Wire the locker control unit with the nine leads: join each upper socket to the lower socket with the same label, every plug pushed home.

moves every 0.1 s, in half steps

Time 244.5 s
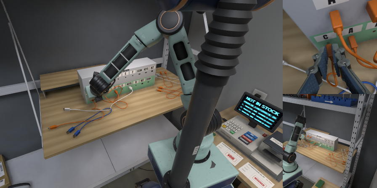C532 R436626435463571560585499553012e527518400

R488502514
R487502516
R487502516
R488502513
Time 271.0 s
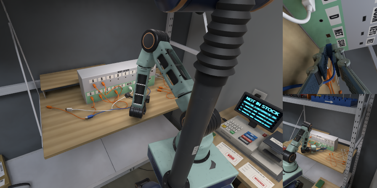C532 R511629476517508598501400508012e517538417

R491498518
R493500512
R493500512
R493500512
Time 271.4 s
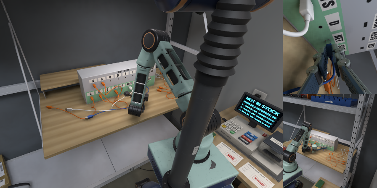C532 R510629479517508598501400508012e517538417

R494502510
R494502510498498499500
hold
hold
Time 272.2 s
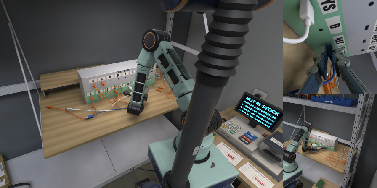C532 R509629480517508598500400508012e518538418

R485502526
hold
hold
R497502507
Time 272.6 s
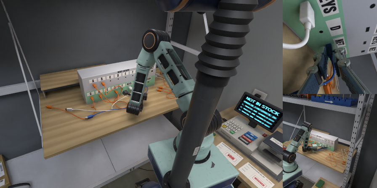C532 R508629481517508598500400508012e517539418

R503502499
R503502497
R503502497
hold
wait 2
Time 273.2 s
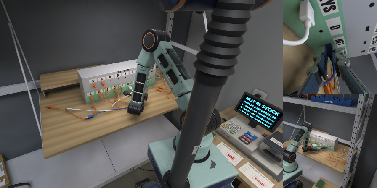C532 R509629481516508598501400508012e517538418

R501502496498502499518
hold
hold
hold
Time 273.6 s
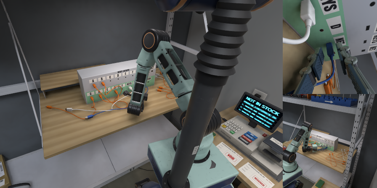C532 R509629480516508598500400508030e517538418

hold
hold
R500498489
R497496471
R488490454496500505500
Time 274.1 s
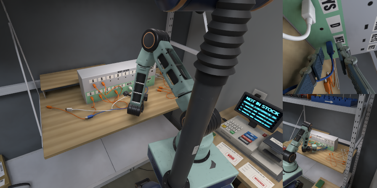C532 R509629477516509598500400509030e517538417

R480480449490500513500
R479478455481502527500e540438464
R480484464468504537500e569422457
R483490472461504543500
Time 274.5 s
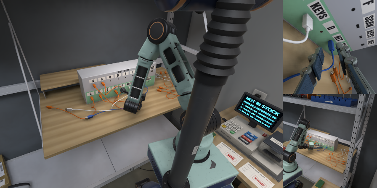C532 R504625468515525596519404523030e524526409

R484494476461502544500
R484496476460502546500
R484496476458500546500
R482496475459498544500
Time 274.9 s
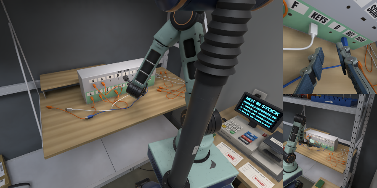C532 R501624463504551586546423544030e542510393

R483494474459498544500
R483496474457498543500
R482496475457496543500
R482496475455496542500
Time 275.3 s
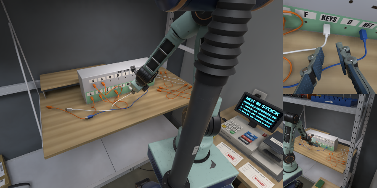C532 R497623458482572567565458563030e552503375

R482496475453496542500
R480494475456494540500
R480494475456492540500
R479496472454490540500
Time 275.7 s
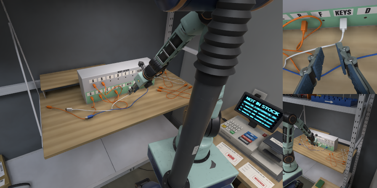C532 R492621451453580537569508572030e555502372

R479494472456486539500
R474492464466476536500
R466488452484462535500
R458486444503452531500
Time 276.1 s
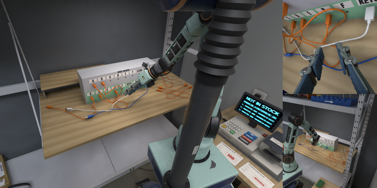C532 R486619444428569508548541577030e560505384

R454486438514448523500
R449484434522448515500
R444482430530448506500
R440484430534452496500
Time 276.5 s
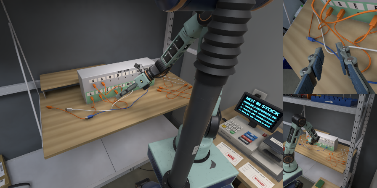C532 R475616430422561489510530595030e559506388

R435484431536454486500
R432484438534456479500
R429482446532456474500
R424486459528456474500
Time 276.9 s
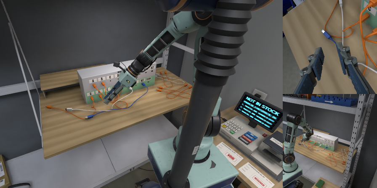C532 R460612416438576481479507598030e552504381

R414490472522454477500
R420510485517456479500
R438538492510464485500
R460548497506476491500
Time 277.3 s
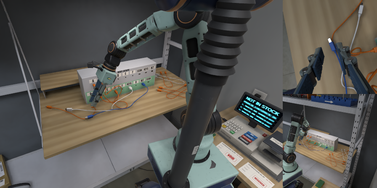C532 R445613412456587476452500588030e540510393

R481544499503490497500
R494530498
hold
hold
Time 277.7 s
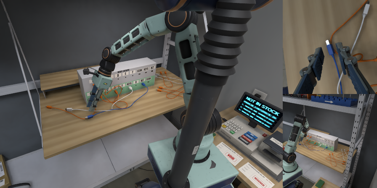C532 R441621412461588474446500584030e535513397

R502500501
hold
hold
R498504499497496503496
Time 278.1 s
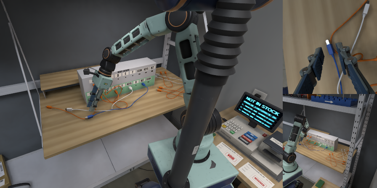C532 R441621412460588474446500584030e536513397

R499512497494494509500
R499526497490490515500
R498534495487488516500
R498538499491492511500
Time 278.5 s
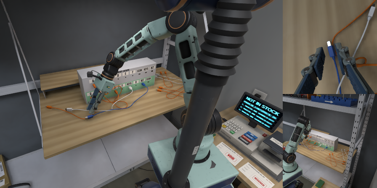C532 R441626411455582466440501580026e538518406

R498536499
R499528497499500502500
R500520500
R502512501
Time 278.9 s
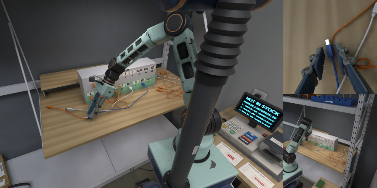C532 R440633411453580464439500579026e537522411

R500508500
hold
hold
hold
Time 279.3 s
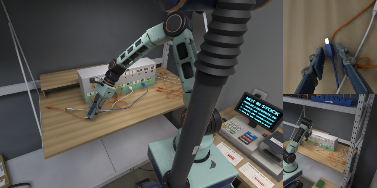C532 R440634411453581464439500579026e537522412

R498504499
R494508498
hold
hold
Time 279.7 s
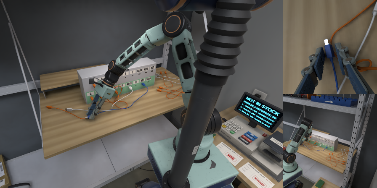C532 R440635411453581464439500579026e536523412

hold
R501500498500500500474
hold
R500500500
hold
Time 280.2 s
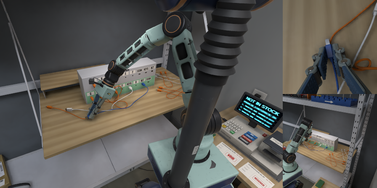C532 R440635411453581464439500579013e536523412

hold
hold
hold
hold
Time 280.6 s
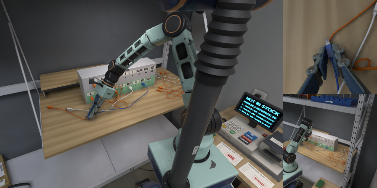C532 R440635411453581464439500579012e536523412

R501490498
R503476499
R505466498
R508464497
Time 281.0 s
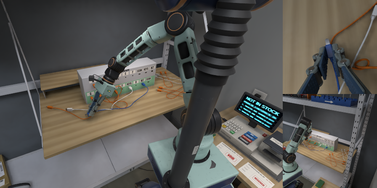C532 R440629410453581464439500580012e538521409

R508476497
hold
hold
hold
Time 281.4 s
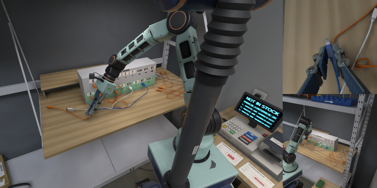C532 R441627410453581464439500579012e539519408

R499486502
R503470503500502500500e503484477
R510456508499506497500
R520448515497512497500
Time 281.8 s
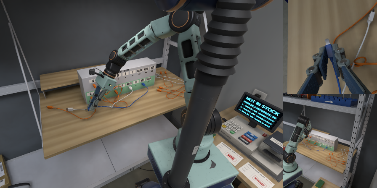C532 R442622411453581465441501581012e540516403

R534442529490526492500
R547446538486538488500
R554458543481546482500
R559468547479550477500
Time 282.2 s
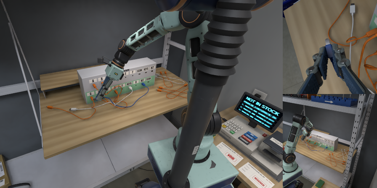C532 R452610419451582470465513593012e546509393

R559478545479550472500
R559484547483550467500
R560488550493546465500
R563490551503544460500
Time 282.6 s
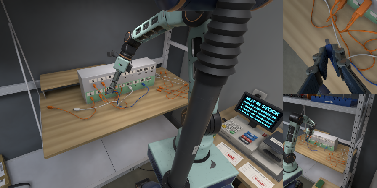C532 R467606430462590478510528596012e547507387

R566494550517538457500
R566496550528530453500
R562496549536522452500
R562496549540516454500
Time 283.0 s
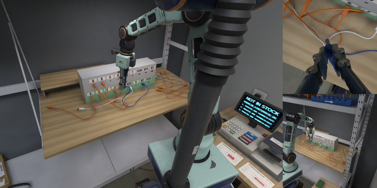C532 R481605440492600503536500593012e545505381

R562496549544512455500
R560498548545510458500
R559500545549508459500
R560500544552506461500
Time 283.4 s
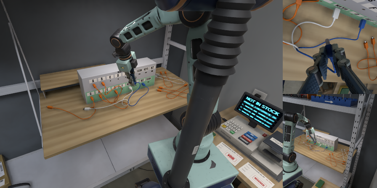C532 R495604450524591534537459583012e542504377

R558500543555506466500
R557502540555506470500
R559504541557504471500
R559506541558500474500
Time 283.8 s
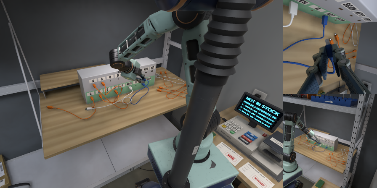C532 R508604459544563564527422557012e537505377

R561508542558494478500
R565510543558488480500
R565512548556486479500
R563516553554484479500
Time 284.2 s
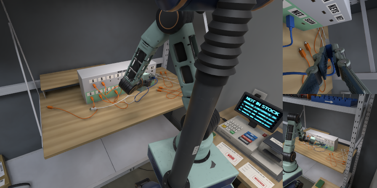C532 R523606468545523586510403520012e527511385

R548520558544488481500
R536522560532492485500
R518520552516496491500e471550557
R501514539506498496500e490530535
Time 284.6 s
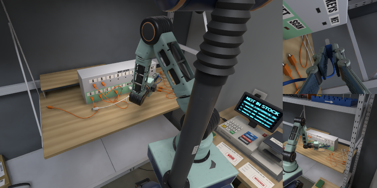C532 R530610480542500591500400500012e515524400

R496508520
hold
hold
hold
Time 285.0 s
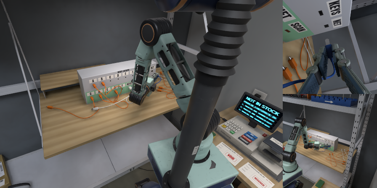C532 R529611482542500591500400500012e515525402

R490498520502504501500
R481494537504508501500
R482496534
R490498520
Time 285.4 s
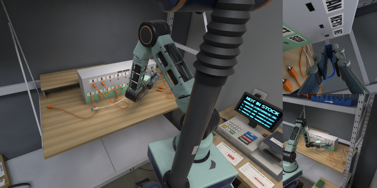C532 R526610488545499589501400499012e514528403

R493498512
R493500512
R491502511
R494500510
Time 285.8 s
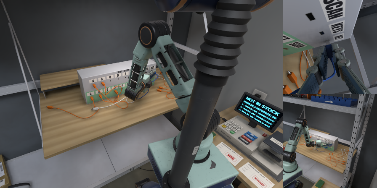C532 R525610490545499589501400498012e514528404

R495502507
R496502505
hold
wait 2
R494502509
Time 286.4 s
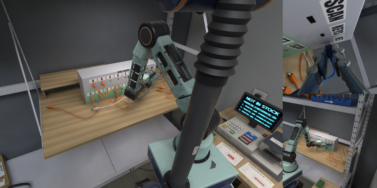C532 R525610491545499589501400498012e514528404

R490502515
R485502520
R484502524
hold
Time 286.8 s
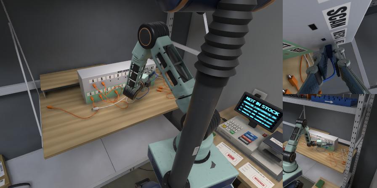C532 R524610492546499589500400498012e513530405

R489502517499496502500
hold
hold
R495502507
R501502496
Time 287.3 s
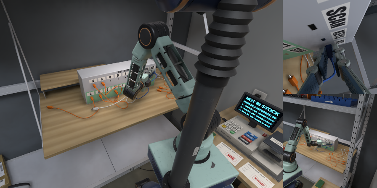C532 R524610492546499589501400498012e513529405

R502502494
hold
R501502496500500500500
hold
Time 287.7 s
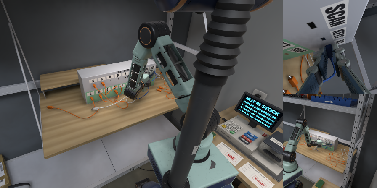C532 R524610492545499589501400498012e514529405

hold
R501502496500500500518
hold
hold
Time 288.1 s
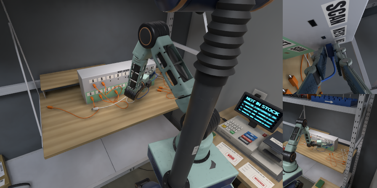C532 R524610492545499590501400498022e514529405

hold
R497500497
R490500481
R481498462
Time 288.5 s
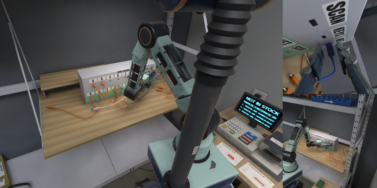C532 R524610491545499589501400498030e513529404

R467486448497500503500
R454474443493500508500
R440470435481494520500
R430478429470488531500
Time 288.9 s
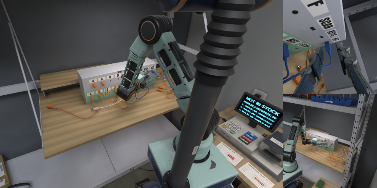C532 R515606480544505590506400503030e516521394

R424482426463482533500
R420488427458478524500
R419490429457478511500
R420490427456480502500
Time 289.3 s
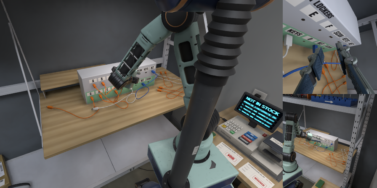C532 R498603464527537589524408532030e531508378

R418490426451484500500
R419492429444490499500
R422496432442496505500
R425500435441500513500
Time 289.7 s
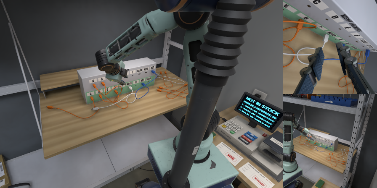C532 R479601447518572567521430569030e537505373

R425500435442500522500
R423502434445496530500
R420506436454490540500
R419514439462486547500
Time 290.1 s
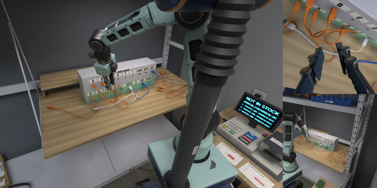C532 R462601432498594535528467590030e539505375

R425532450466484551500
R432550466470482553500
R451564489478486545500
R471572503485492533500
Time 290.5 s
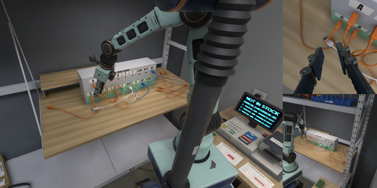C532 R448609425465592516525493597030e542505378

R484562507493498519500
R493546506497500507500
R499524502
hold
